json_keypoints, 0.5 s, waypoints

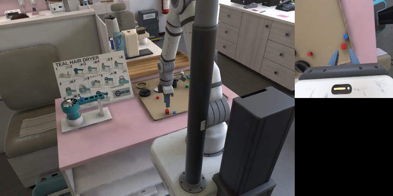R 418 -3 76, -1 0 -100, -97 26 1, 34. Base. Camera -456 427 771, 78 -28 -56, -38 -92 -6
{"arm": {"points": [419.2, -3.2, 196.0, 443.6, -9.7, 75.6, 391.7, 4.2, 76.4]}, "base": [0.0, 0.0, 0.000]}

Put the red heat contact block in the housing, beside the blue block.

{"arm": {"points": [419.2, -3.0, 149.7, 443.6, -9.6, 29.4, 391.7, 4.4, 30.1]}, "base": [0.1, 0.0, 0.000]}
